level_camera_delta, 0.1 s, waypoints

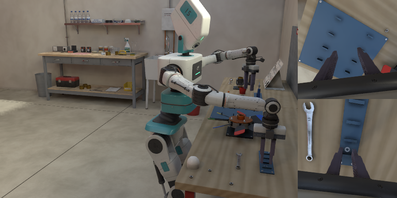R 527 620 1218, 0 100 0, 95 0 -32, 26. L 696 467 2017, 0 100 0, 31 0 -95, 58. Base. Camera 651, 0 26 97, 100 1 0

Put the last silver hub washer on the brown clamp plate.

R500515502500501500500 L500500500500501501500 B500500500
